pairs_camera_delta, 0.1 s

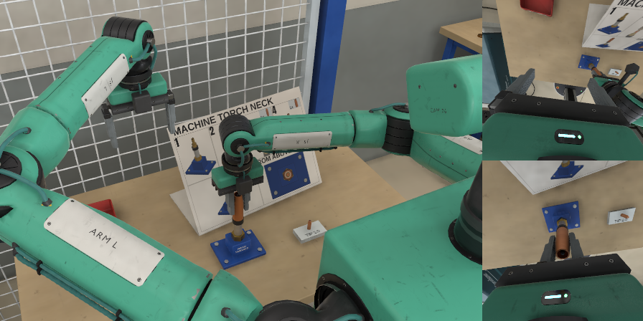R -7 111 1123, 1 79 61, 91 -27 33, 26. L -202 -55 967, 0 79 62, 90 -26 34, 110. Base. Camera 938, 0 -79 -62

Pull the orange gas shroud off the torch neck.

R: position x=+0 y=-14 z=-11 rotation rx=+0.1 ry=+0.0 rz=+0.0 grip=-25 | L: position x=+0 y=+0 z=+0 rotation rx=+0.1 ry=-0.1 rz=+0.1 | base forward=+0 left=+0 turn_left=+0.0
